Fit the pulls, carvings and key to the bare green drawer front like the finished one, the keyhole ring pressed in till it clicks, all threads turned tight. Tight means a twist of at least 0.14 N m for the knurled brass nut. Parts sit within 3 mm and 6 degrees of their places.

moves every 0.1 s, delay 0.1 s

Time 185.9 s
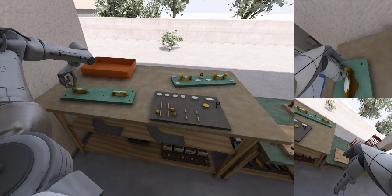C539 R652554270500600500549500587103t509490633i525612635m507613635r489613631e610484166 L377600410500600500592500540012t516464634i526435636m507437635r489454560e393522335 E529539

Lt497487496
Lt497487496
Lt497487496
Lt497486496
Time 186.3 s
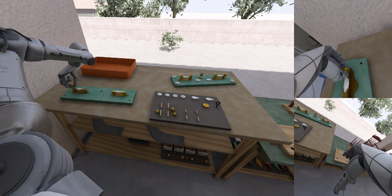C539 R652554270500600500549500587103t509490633i525612635m507613635r489613631e610484166 L377600410500600500592500540012t516464634i526435636m507437635r489454560e393522335 E529539

Lt497486496
L501498498t497487496
L502498498t497487496
Lt497487496
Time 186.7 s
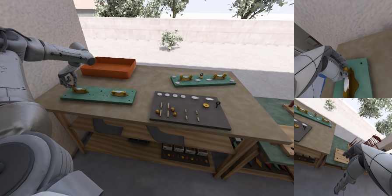C539 R652554270500600500549500587103t509490633i525612635m507613635r489613631e610484166 L377600410500600500592500539012t516464634i526435636m507437635r489454560e393522335 E529539

Lt497487496
Lt497487496
Lt497487496
Lt497487496
Lt497487496
Lt497487496
Lt497487496
Lt497487496i498510496
Lt497487496
Lt497487496
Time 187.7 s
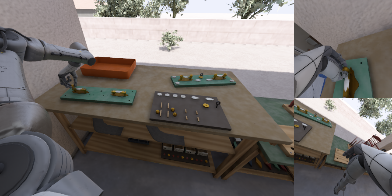C539 R652554270500600500549500587103t509490633i525612635m507613635r489613631e610484166 L377600410500600500592500539012t516464634i526435636m507437635r489454560e393522335 E529539

L500499498t497487496
Lt497487496
L500500499t497487496
L501501499t497487496
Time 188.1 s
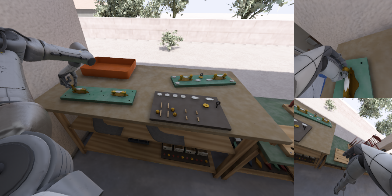C539 R652554270500600500549500587103t509490633i525612635m507613635r489613631e610484166 L377600410500600500592500540012t516464634i526435635m507437635r489454560e393522335 E529539

L501501499t497487496
L500501499t497487496
L500501499t497487496
Lt497487496
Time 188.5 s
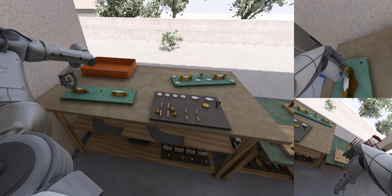C539 R652554270500600500549500587103t509490633i525612635m507613635r489613631e610484166 L377601410500600500592500540012t516464634i526435635m507437635r489454560e393522336 E529539

Lt497487496
Lt497487496
Lt497487496
Lt497487496
Lt496487496
L501498499500505500500t496487496
L501498499500512500500t496487496
